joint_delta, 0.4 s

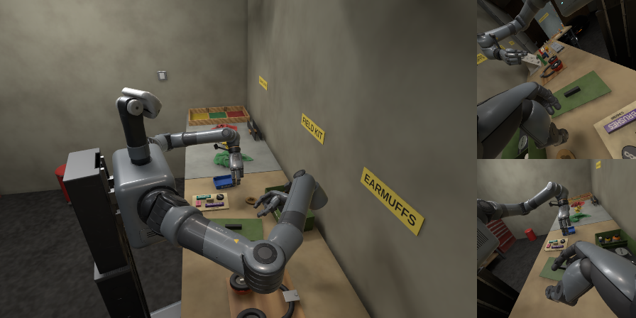R joints 55 73 -48 106 142 -82 -8, 418 -139 1065, -77 19 -60, 33 93 -13, 18, tips 17 23 124, 26 70 125, 6 44 75, -13 41 67. L joints 27 68 -22 112 111 -83 -64, 475 221 971, 0 -6 -100, 22 97 -6, 40, tips 17 -19 123, 26 -75 125, 6 -75 125, -13 -40 67. Torso joints 676. Base. Camera 28 -810 1709, 36 80 -48, 91 -42 -1

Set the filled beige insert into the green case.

R501500500500500500501501t500500500i499500500m500500500r500500500 L313610570572543560395492t500498500i500502500m500502500r500500500 B500500500
